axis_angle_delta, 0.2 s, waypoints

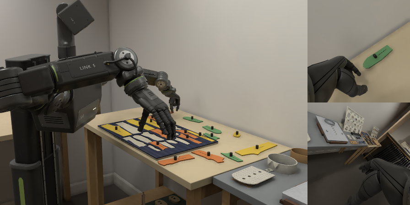R 457 -320 1122, 0 0 -100, 96 -29 0, 81, tips 13 -10 103, 18 89 104, 3 90 105, -11 90 102, -24 88 86. L 327 689 909, 1 -2 -100, -47 -88 2, 16, tips 12 -19 105, 12 -60 106, 5 -37 62, -8 -34 55, -18 -33 50. Base. Camera 667 -1226 1432, -23 94 -24, 97 23 0

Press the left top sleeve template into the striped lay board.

right position: 0.0 0.0 -0.1; thumb: 0.0 0.0 0.0
left position: 4.1 0.9 0.1; rotation: 0.03 0.01 1.00 21.0; thumb: 0.0 0.0 0.0; index: 0.0 0.0 0.0; middle: 0.0 0.0 0.0; ring: 0.0 0.0 0.0; little: 0.0 0.0 0.0
base: 0.0 0.0 0.0
